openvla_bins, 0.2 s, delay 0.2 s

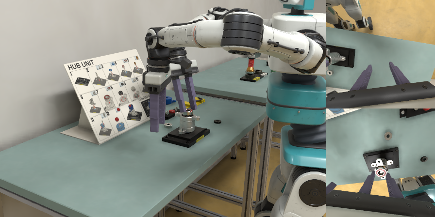R 90 -3 1354, 21 98 2, 79 -18 59, 41. L -16 46 1151, -2 95 31, -25 30 -92, 64. Base. Camera 531, 2 -95 -31

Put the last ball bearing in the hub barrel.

128 129 128 128 128 128 107 128 128 128 128 128 128 128 128 128 128
